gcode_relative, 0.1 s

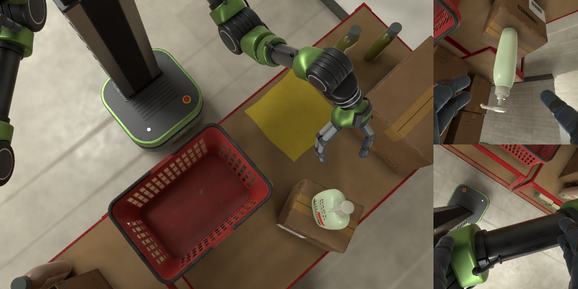R 220 -302 612, 18 -2 -98, 59 -80 12, 126, tips 0 -75 146, 12 74 147, -12 74 147. L 854 168 434, 53 -44 -72, 59 81 -6, 88, tips 0 53 145, 12 -52 147, -12 -52 147. Camera 784 -183 1358, -16 13 -98, 65 76 0

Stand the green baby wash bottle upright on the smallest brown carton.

M2
